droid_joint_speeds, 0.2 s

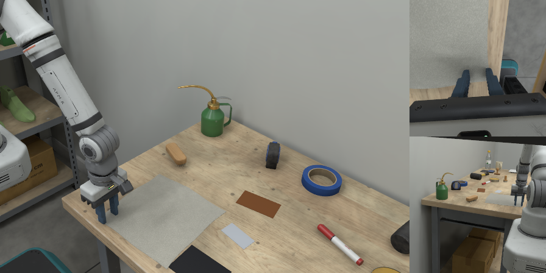R joints 75 32 116 0 32 11, 184 -453 14, 0 0 -100, -100 -9 0, 30. Torso joints 545. Camera -229 -1118 781, 63 54 -57, 67 -74 4

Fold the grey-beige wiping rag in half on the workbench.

[-0.04, 0.02, -0.01, 0.00, -0.01, 0.04, 0.82, 0.000]
